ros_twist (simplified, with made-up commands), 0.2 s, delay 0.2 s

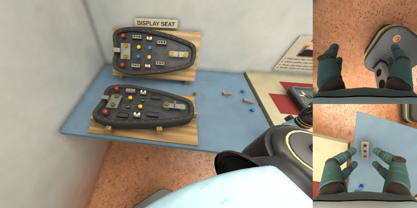R 69 -730 844, 0 0 -100, 38 93 0, 37, tips 19 -26 132, 19 26 131, -19 27 131, -19 -26 131. L 63 318 485, 0 0 -100, 48 -88 0, 112, tips 19 66 131, 19 -66 131, -19 -66 131, -19 66 131. Base. Head -29 50. Camera 117 -39 1453, 56 -31 -77, -48 -88 0

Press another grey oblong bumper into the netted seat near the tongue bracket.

right_twist: {linear: {x: 0.000, y: 0.000, z: 0.000}, angular: {x: 0.00, y: 0.00, z: 0.00}}
right_gripper: {position: 0.036}
right_thumb: {thumb_x: 0.000, thumb_y: 0.000, thumb_z: 0.000}
right_index: {index_x: 0.000, index_y: 0.000, index_z: 0.000}
right_middle: {middle_x: 0.000, middle_y: 0.000, middle_z: 0.000}
right_ring: {ring_x: 0.000, ring_y: 0.000, ring_z: 0.000}
left_twist: {linear: {x: 0.000, y: 0.000, z: 0.000}, angular: {x: 0.00, y: 0.00, z: 0.00}}
left_gripper: {position: 0.112}
left_thumb: {thumb_x: 0.000, thumb_y: 0.000, thumb_z: 0.000}
left_index: {index_x: 0.000, index_y: 0.000, index_z: 0.000}
left_middle: {middle_x: 0.000, middle_y: 0.000, middle_z: 0.000}
left_ring: {ring_x: 0.000, ring_y: 0.000, ring_z: 0.000}
cmd_vel: {linear: {x: 0.000, y: 0.000}, angular: {z: 0.00}}
head: {pan: 0.00, tilt: 0.00}
